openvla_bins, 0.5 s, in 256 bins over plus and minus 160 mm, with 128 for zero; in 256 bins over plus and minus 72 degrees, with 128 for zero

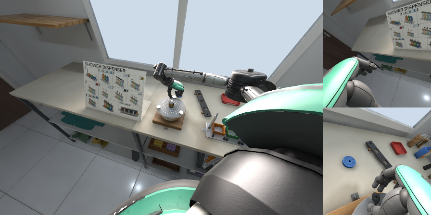R 80 -75 686, -2 67 74, 92 -28 28, 32, tips 15 24 124, 24 71 125, 6 70 125, -10 41 66, -21 40 59. L -363 17 202, -2 69 72, 53 62 -58, 96, tips 15 12 123, 21 -106 124, 4 -106 125, -13 -107 122, -28 -104 102. Base. Head -32 45. Camera 555, 2 -69 -72

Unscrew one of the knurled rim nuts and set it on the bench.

129 128 127 128 131 131 84 128 128 128 128 128 128 128 128 128 128 128 128 128 128 128 128 128 128 128 128 128 255 128 128 128 128 128 128 128 128 128 128 128 128 128 128 128 128 128 128 128 128
